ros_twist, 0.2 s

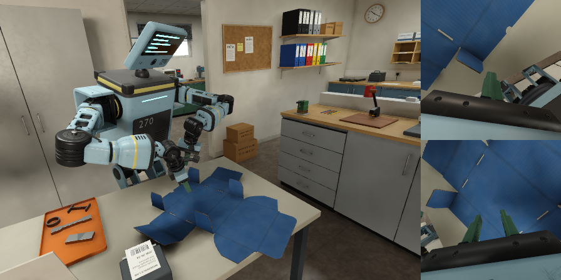R 427 -148 90, 2 36 -93, 79 -57 -21, 41. L 305 -5 111, -27 -7 -96, -85 -46 27, 0. Base. Camera 989 -764 607, -53 77 -35, 83 55 -5

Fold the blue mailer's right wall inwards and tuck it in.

right_twist: {linear: {x: 0.057, y: 0.171, z: -0.099}, angular: {x: 0.40, y: -0.54, z: 1.05}}
right_gripper: {position: 0.045}
left_twist: {linear: {x: -0.058, y: 0.030, z: -0.012}, angular: {x: -0.19, y: 0.03, z: -1.45}}
left_gripper: {position: 0.000}
cmd_vel: {linear: {x: 0.000, y: 0.000}, angular: {z: 0.00}}
